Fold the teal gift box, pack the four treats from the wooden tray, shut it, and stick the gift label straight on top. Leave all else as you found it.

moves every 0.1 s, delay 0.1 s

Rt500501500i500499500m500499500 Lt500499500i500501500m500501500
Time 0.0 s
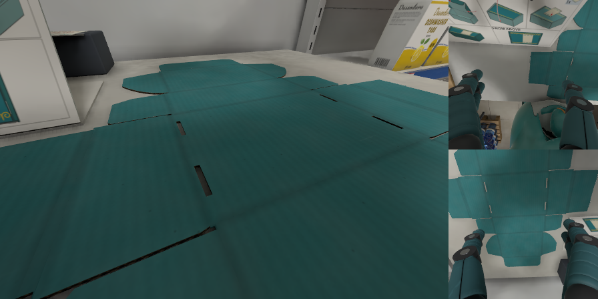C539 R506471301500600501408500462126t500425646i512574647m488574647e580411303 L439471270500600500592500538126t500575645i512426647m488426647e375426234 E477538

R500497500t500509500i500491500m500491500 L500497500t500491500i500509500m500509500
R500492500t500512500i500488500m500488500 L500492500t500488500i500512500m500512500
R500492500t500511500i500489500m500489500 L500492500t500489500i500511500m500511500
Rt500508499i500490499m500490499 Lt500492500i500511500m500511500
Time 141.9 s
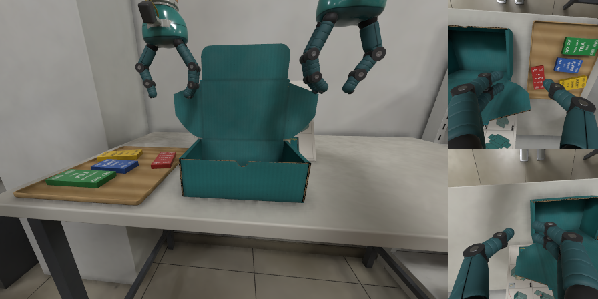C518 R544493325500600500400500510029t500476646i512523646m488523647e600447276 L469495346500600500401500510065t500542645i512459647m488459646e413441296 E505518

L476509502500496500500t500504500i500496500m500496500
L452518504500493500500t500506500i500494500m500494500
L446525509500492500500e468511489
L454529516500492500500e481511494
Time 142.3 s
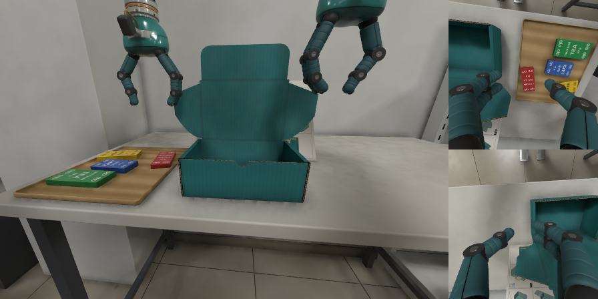C518 R544493325500600500400500510029t500476646i512523646m488523647e601447276 L453501349500600500400500502074t500547645i512455647m488455646e403445292 E505518

L471536527500492500500
L488540536500493500500i500499500
L498542539500494501500
L501537536501495501500
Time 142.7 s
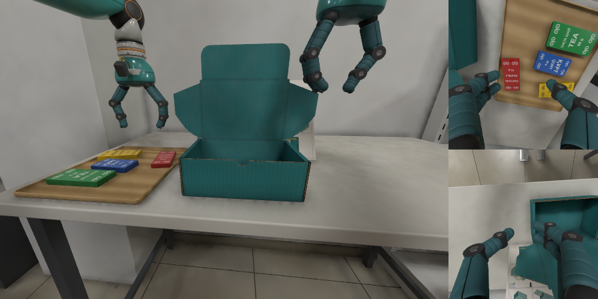C518 R544493325500600500400500510029t500476646i512523646m488523647e600446276 L445518363500600499400500491077t500548645i512454647m488454646e409454297 E505518

L501523522501497500500
L501510507
hold
hold
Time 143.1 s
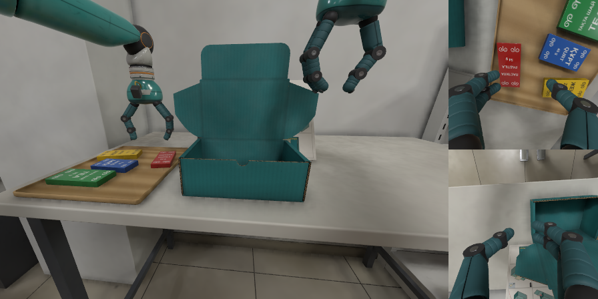C518 R544493325500600500400500510029t500476646i512523646m488523647e600446276 L445524368501600500401501488077t500548645i512454647m488454646e415459300 E505518

hold
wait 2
L501500500
hold
L501500500
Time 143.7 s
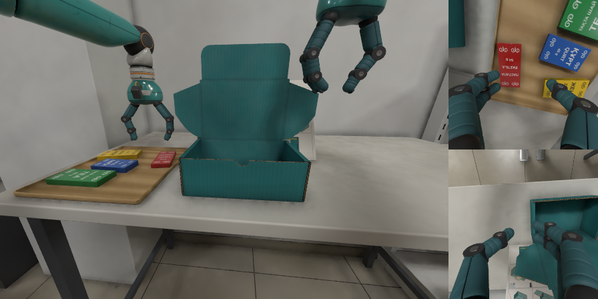C518 R544493325500600500400500510029t500476646i512523646m488523647e600446276 L445524368500600500401500488077t500548645i512454647m488454646e415459300 E505518

hold
hold
L512514500t500495500i500505500m500505500
L521528499
L519532499i500505500m500505500e513514504
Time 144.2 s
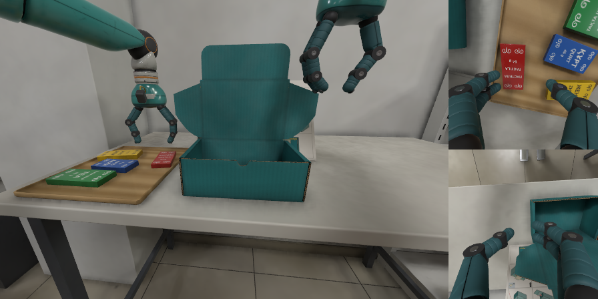C518 R544493325500600500400500510029t500476646i512523646m488523647e600446276 L450530368500600500401500488071t500545645i512457647m488457646e418463301 E505518

L511527500t500495500i500505500m500505500e510511503
L505520499t500495500i500505500m500505500
L501513499t500495500i500505500m500505500
L500506500t500495500i500505500m500505500
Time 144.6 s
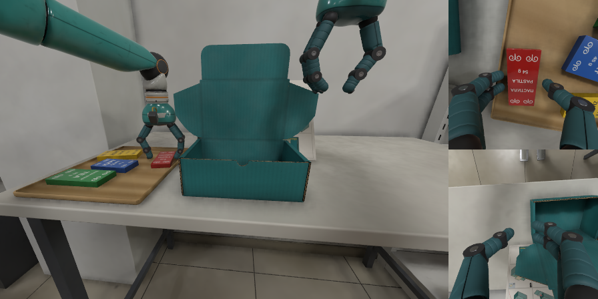C518 R544493325500600500400500510029t500476646i512523646m488523647e600446276 L453539368500600500401500488060t500539645i512462647m488462646e420467302 E505518

Lt500495500i500505500m500505500
Lt500495500i500505500m500505500
Lt500495500i500505500m500505500
Lt500495500i500505500m500505500
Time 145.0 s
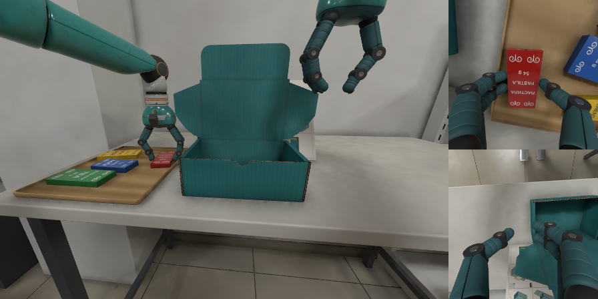C518 R544493325500600500400500510029t500476646i512523646m488523647e600446276 L453540368500600500401500488049t500534646i512467647m488467647e420467302 E505518

Lt500499500i500501500m500501500
Lt500494499i500504499m500504499
Lt500489497i500508498m500508498
Lt500486497i500510498m500510498
Li500510498
Lt500486497i500511498m500511498
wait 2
L488476497
L479454490500501500500
L486451475500505500500
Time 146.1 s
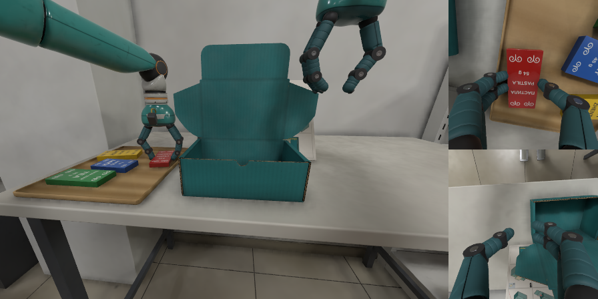C518 R544493325500600500400500510029t500476646i512523646m488523647e600446276 L450533367500600500401500488047t500532645i512468646m488468646e414461299 E505518

L500461460499509500500e465469483
L514467454499511500500
L525471454499512500500
L540480464499509500500
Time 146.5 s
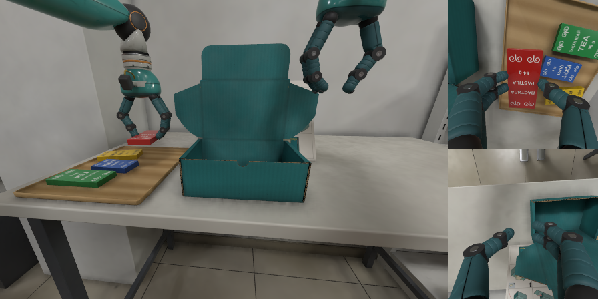C518 R544493325500600500400500510029t500476646i512523646m488523647e600447276 L452517350500600500400500502047t500532645i512468646m488468646e401450293 E505518

L552489478500505500500e523491509
L561496487e539495516
L564499493e547499517
L563499495499500499500e549502515
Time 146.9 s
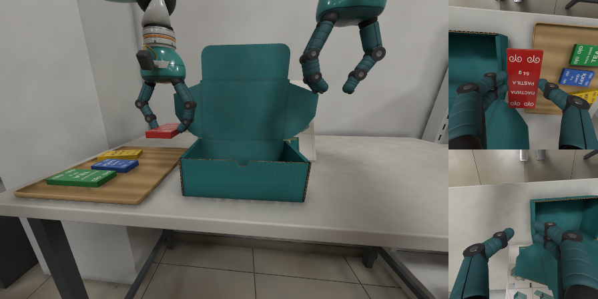C518 R544493325500600500400500510029t500476646i512523646m488523647e600446276 L474512340499600500400499509047t500532645i512468646m488468646e416448298 E505518

L562499495e551502511
L562500495e554503508
L562500496e556504504
L555513496e552512502
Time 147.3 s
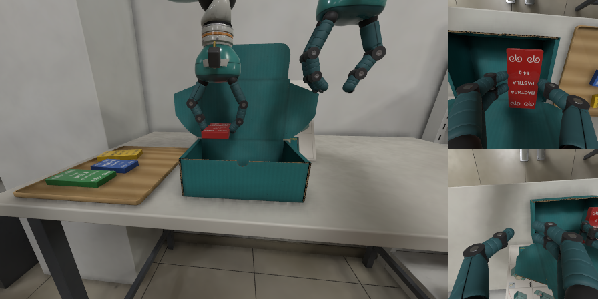C518 R544493325500600500400500510029t500476646i512523646m488523647e600447276 L502512338500600499400500509047t500532645i512468646m488468646e440449302 E505518

L546524498e544516499
L527543499e528525500
L509554502e511530501
L500549502
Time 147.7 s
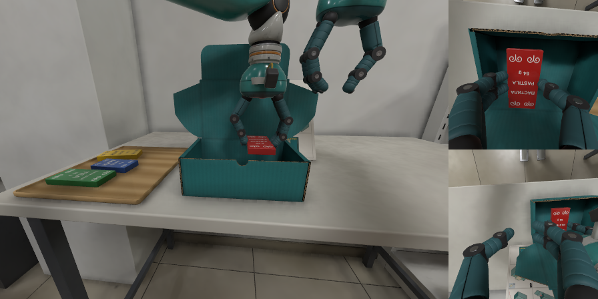C518 R544493325500600500400500510029t500476646i512523646m488523647e600446276 L518526337500600499400500509047t500532645i512468646m488468646e453460302 E505518

L498534501
L500520501
L500515500
L500508500
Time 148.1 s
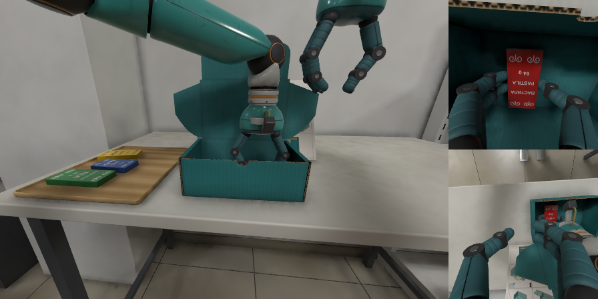C518 R544493325500600500400500510029t500476646i512523646m488523647e600446276 L518540338500600500400500509047t500532645i512468646m488468646e454466302 E505518

hold
L499502500
hold
Lt500489498i500509499m500508499
Lt500496500i500503500m500503500
L499501500t500501500i500499500m500499500
L499498500t500502500i500498500m500498500
L499492500t500503500i500497500m500497500
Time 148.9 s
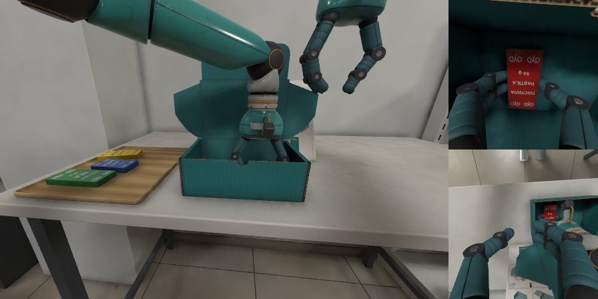C518 R544493325500600500400500510029t500476646i512523646m488523647e600447276 L518541338500600500400500509050t500534646i512466647m488467647e454466302 E505518

L500470499t500504500i500496500m500496500
L499447499t500511500i500489500m500489500e495468499
L489442499500499500500t500511500i500489500m500489500e485464499
L475452499500498501500i500492500e472470499
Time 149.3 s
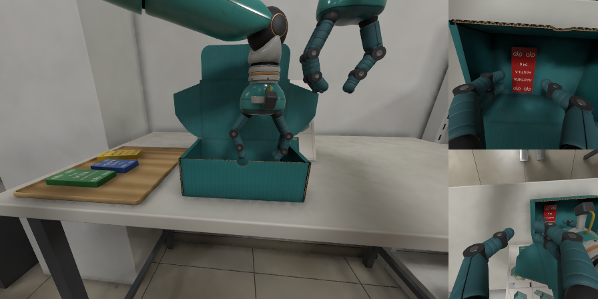C518 R544493325500600500400500510029t500476646i512523646m488523647e600446276 L516522338500600500400500508068t500543646i512458647m488458647e450455302 E505518

L456471501499497500500e457480501
L442488502499496500500
L435498502500495500500
L436498502500495500500
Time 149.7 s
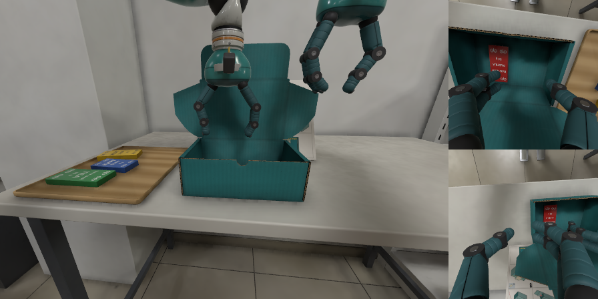C518 R544493325500600500400500510029t500476646i512523646m488523647e600446276 L493514338501600501400501503074t500546646i512455647m488454646e428449301 E505518

L436498503499495501500e448495487
L436499503499495501500e451494483
L437500504500492500500e455497482
L437500507500488500500e459500481
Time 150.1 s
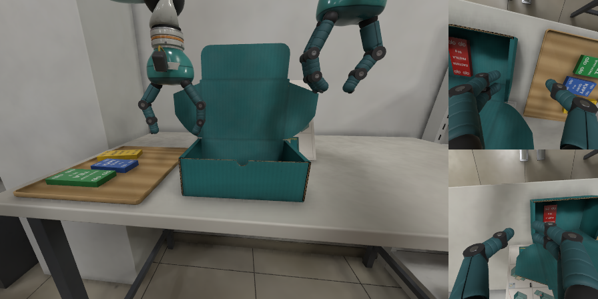C518 R544493325500600500400500510029t500476646i512523646m488523647e600446276 L465513340501600501400501493074t500546646i512455647m488454646e405447294 E505518

L444503513499482500500e471501485
L456504519500475500500
L466506523501470500500
L473507523501470500500
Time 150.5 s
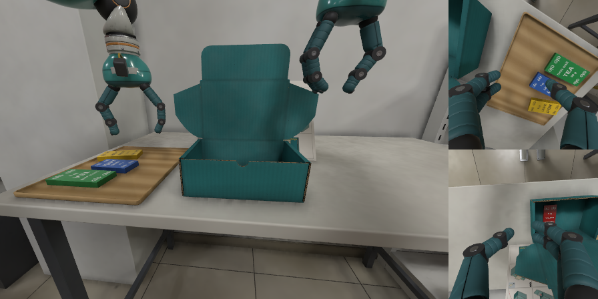C518 R544493325500600500400500510029t500476646i512523646m488523647e600447276 L445515348501600501409501458074t500546646i512455647m488454646e396449290 E505518

L475506523501470500500
L476507524501470500500
L476507524501470500500
L477506523501470500500e507505505
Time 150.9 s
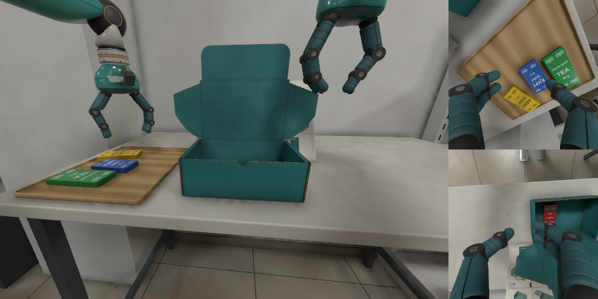C518 R544493325500600500400500510029t500476646i512523646m488523647e600447276 L434518358501600502437502422074t500546646i512455647m488454646e398452291 E505518

L476506523501470500500e509504505
L476507523502470500500e511506508
L476506523502470500500
L476507522501470500500
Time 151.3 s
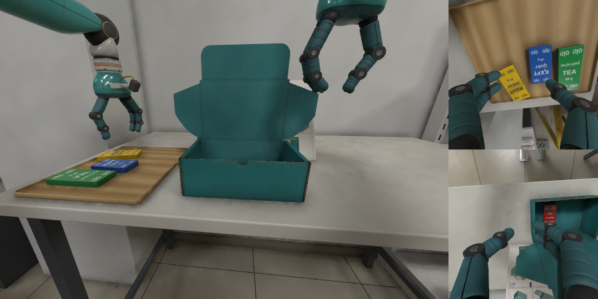C518 R544493325500600500400500510029t500476646i512523646m488523647e600446276 L423521368500600503478503402074t500546646i512455647m488454646e403455295 E505518

L478506522501472500500
L481506521501475500500
L486505514501482500500
L494504506501492500500
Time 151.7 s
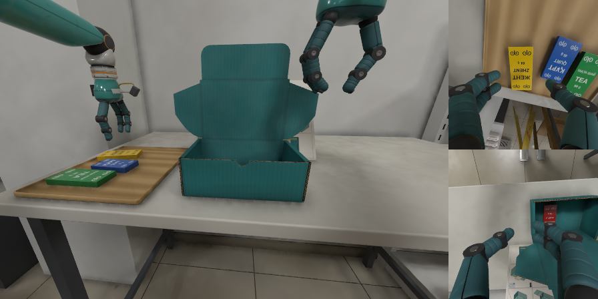C518 R544493325500600500400500510029t500476646i512523646m488523647e600446276 L415523376500600504515504401074t500546646i512455647m488454646e413461299 E505518

L497503502
L499502500
hold
hold
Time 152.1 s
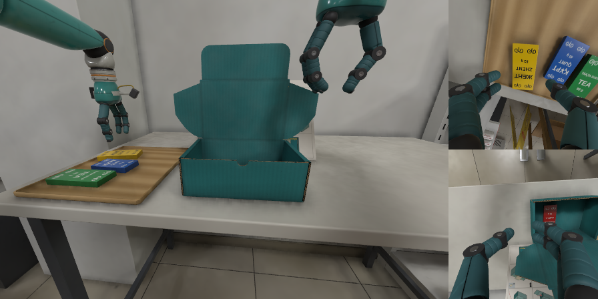C518 R544493325500600500400500510029t500476646i512523646m488523647e600446276 L415524377500600504517504401074t500546646i512455647m488454646e413462300 E505518

L500502501t500499500i500501500m500501500
L502514502500501500500t500495500i500505500m500505500
L504527503500502500500
L503531502t500495500i500505500m500505500
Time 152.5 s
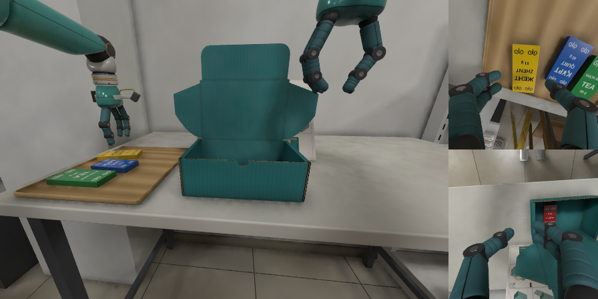C518 R544493325500600500400500510029t500476646i512523646m488523647e600446276 L416530378500600504515504401068t500543646i512458647m488458646e416466301 E505518

L501527501t500495500i500505500m500505500
L499519500t500495500i500505500m500505500
L500512500t500495500i500505500m500505500
L500506500t500495500i500505500m500505500
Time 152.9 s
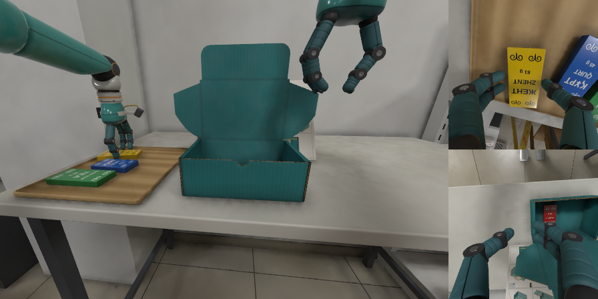C518 R544493325500600500400500510029t500476646i512523646m488523647e600446276 L416539378500600504515504401058t500538646i512463647m488463647e418472301 E505518

Lt500501500i500505500m500505500
Lt500501500i500505500m500505500
Lt500499500i500501500m500501500
Lt500492499i500502500m500502500
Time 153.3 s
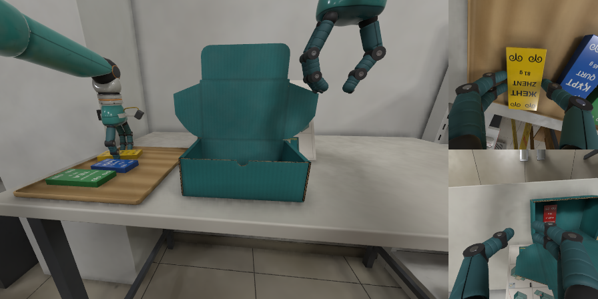C518 R544493325500600500400500510029t500476646i512523646m488523647e600446276 L416540378500600504515504401054t500538646i512467647m488467647e418472301 E505518

Lt500487498i500506499m500505499
Lt500484497i500509498m500509498
Lt500486497i500510498m500510498
L500495500500501500500t500486497i500512498m500511498
L503473498500504500500
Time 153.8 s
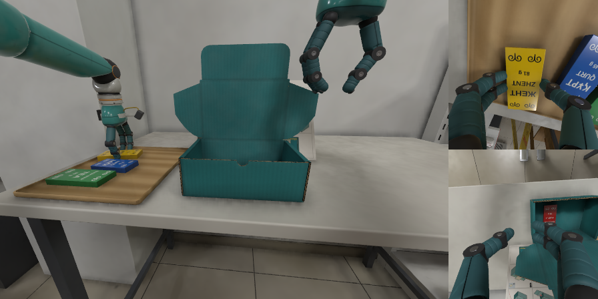C518 R544493325500600500400500510029t500476646i512523646m488523647e600446276 L416540378500600504515504401051t500535645i512467647m488467646e418472301 E505518

L507453494500509500500e476463493
L513459487500519500500
L519479480499528500500
L521490479499531500500
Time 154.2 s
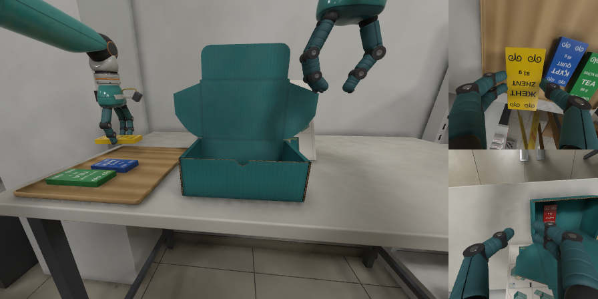C518 R544493325500600500400500510029t500476646i512523646m488523647e600446276 L420525374500600505493505400051t500535645i512467647m488467647e406458297 E505518

L522491479500531499500
L522491479500531499500
L522491479499531500500e490489492
L523491478499532500500e493489494
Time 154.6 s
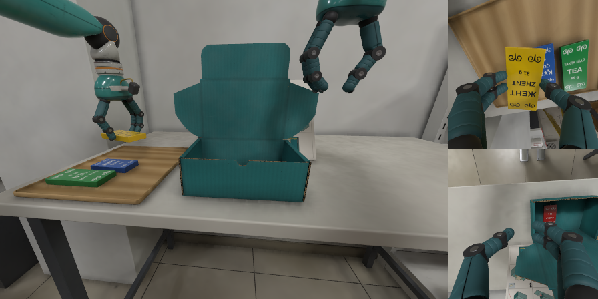C518 R544493325500600500400500510029t500476646i512523646m488523647e600446276 L430521364502600504448505415051t500535645i512467647m488467647e399453292 E505518

L522491479499531500500e493492494
L521492479499531500500e494494495
L522493479499531500500e496497497
L522490480500531499500e497495497
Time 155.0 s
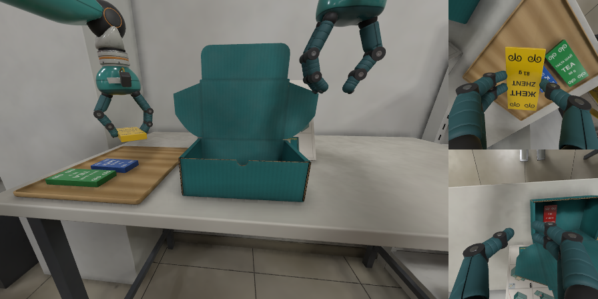C518 R544493325500600500400500510029t500476646i512523646m488523647e600446276 L439517354503600502414504449051t500535645i512467647m488467647e396450290 E505518

L524491479499532500500e499494497
L531492478499531500500e505495502
L540493479499528500500e512498507
L553494484500520500500e524498513
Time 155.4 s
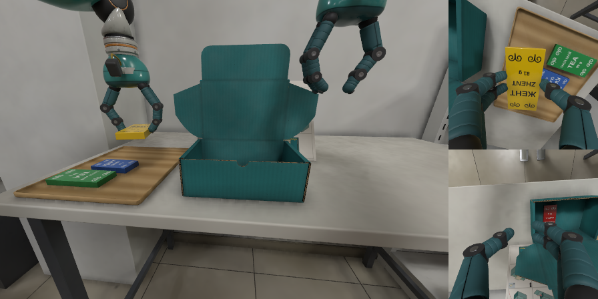C518 R544493325500600500400500510029t500476646i512523646m488523647e600447276 L451514345504600500400504494051t500535645i512467647m488467647e398449291 E505518

L563496490500511500500e537498518
L568499493e547500520
L567501495e549501517
L565506496500500499500e551504514
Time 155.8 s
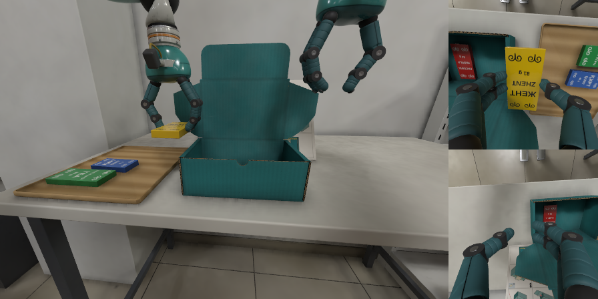C518 R544493325500600500400500510029t500476646i512523646m488523647e600446276 L479512340504600500400504509051t500535645i512467647m488467647e417448299 E505518

L558517496e547511511
L536537499e531520508
L513556501e514530506
L501552502e504528503
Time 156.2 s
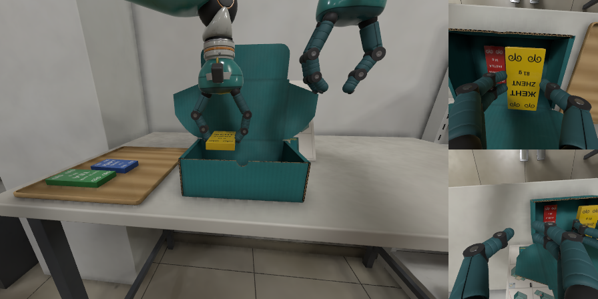C518 R544493325500600500400500510029t500476646i512523646m488523647e600447276 L499524339504600499400504509051t500535645i512467647m488467647e432457303 E505518

L499540501e502521502
L500526500
L500517500
L499506501
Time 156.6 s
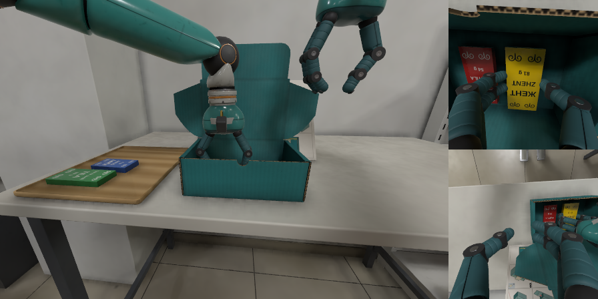C518 R544493325500600500400500510029t500476646i512523646m488523647e600446276 L499540339504600499400504509051t500535645i512467647m488467647e433464304 E505518

L499503500
hold
hold
L499502500t500489498i500509499m500508499
L499501500t500496500i500503500m500503500
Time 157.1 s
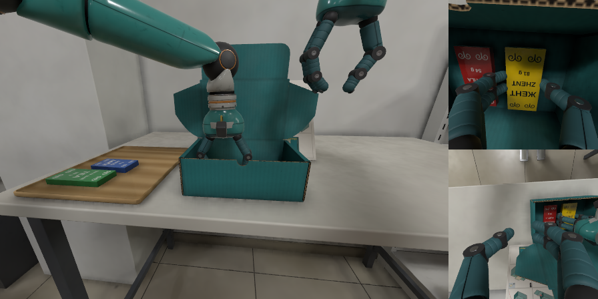C518 R544493325500600500400500510029t500476646i512523646m488523647e600446276 L499540340505600500401505509051t500535645i512467647m488467646e433464304 E505518

L499497500t500501500i500499500m500499500
L499489500500500501500t500502500i500498500m500498500
L500465500500500502500t500503500i500497500m500497500
L498445499500500503500t500504500i500496500m500496500e500468497
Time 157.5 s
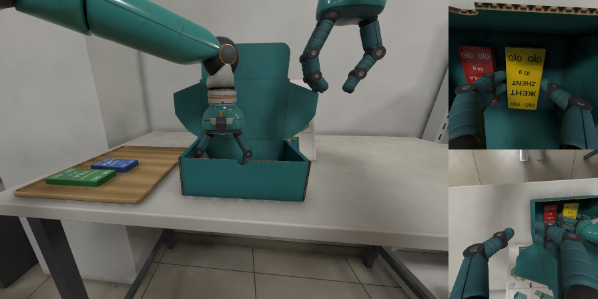C518 R544492325500600500400500510029t500476646i512523646m488523647e600446276 L499534340503600500400503509055t500537646i512465647m488465647e433460303 E505518

L486443498500498503500t500511500i500488500m500488500e488465494
L469455498500497502500t500518500i500481500m500481500e474472493
L451475500500495501500t500521500i500475500m500475500e459485491
L439490501500493501500t500520500i500477499m500477499e450492487
